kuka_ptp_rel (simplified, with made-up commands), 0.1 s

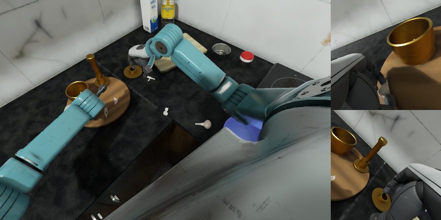R joints 28 28 -16 103 30 -72 8, 553 -246 128, 14 3 -99, 96 24 14, 30, tips 15 16 125, 15 78 126, 6 44 74. L joints 57 -2 -76 61 10 -87 114, 557 21 18, 15 -11 -98, -69 -72 -2, 12, tips 17 -27 106, 18 -64 108, 6 -44 67. Torso joints 360. Base. Head -37 57. Camera 107 -41 582, 43 -32 -84, -60 -80 0

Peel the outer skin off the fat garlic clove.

R: GRIP(30.1)
L: PTP_REL {A1 -1.93, A2 2.28, A3 -0.33, A4 4.06, A5 -3.91, A6 1.87, A7 4.98}
L: GRIP(8.5)
